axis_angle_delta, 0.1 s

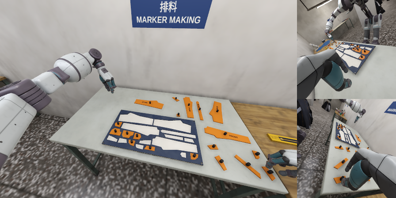R 496 -532 57, 3 7 -100, 42 91 8, 13, tips 21 34 153, 23 82 155, 8 54 93. L 785 424 174, -4 -7 -100, 43 90 -8, 13, tips 21 -35 154, 23 -81 155, 9 -54 92. Base. Camera 220 17 604, 76 15 -63, 20 -98 0

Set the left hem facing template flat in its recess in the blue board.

right position: 0.0 0.0 -0.2; thumb: 0.0 0.0 0.0; index: 0.0 -0.1 -0.1; middle: 0.0 0.1 0.1
left position: 0.0 0.0 0.0; rotation: 0.98 -0.16 0.09 0.2; thumb: 0.0 0.0 0.0; index: 0.0 0.0 0.0; middle: -0.1 0.0 0.0
base: 0.0 0.0 0.0
